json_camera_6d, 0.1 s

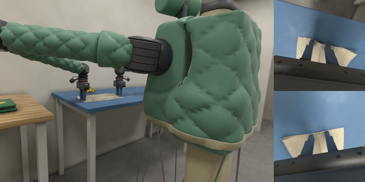R -152 34 1318, -4 99 14, 70 13 -71, 31. L -384 56 1095, -4 99 14, -69 -13 71, 31. Base. Camera 1040, 4 -99 -14
{"right": {"position": [-0.152, 0.034, 1.318], "rotation": [0.717, -0.063, 0.694, 0.696, 0.129, -0.707], "gripper": 0.031}, "left": {"position": [-0.384, 0.056, 1.095], "rotation": [-0.720, 0.064, -0.691, -0.693, -0.128, 0.710], "gripper": 0.031}, "base": [0.000, 0.000, 0.000]}

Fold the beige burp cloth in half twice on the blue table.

{"right": {"position": [-0.151, 0.035, 1.317], "rotation": [0.717, -0.063, 0.694, 0.695, 0.129, -0.707], "gripper": 0.035}, "left": {"position": [-0.382, 0.057, 1.093], "rotation": [-0.720, 0.067, -0.691, -0.693, -0.128, 0.710], "gripper": 0.035}, "base": [0.000, 0.000, 0.000]}
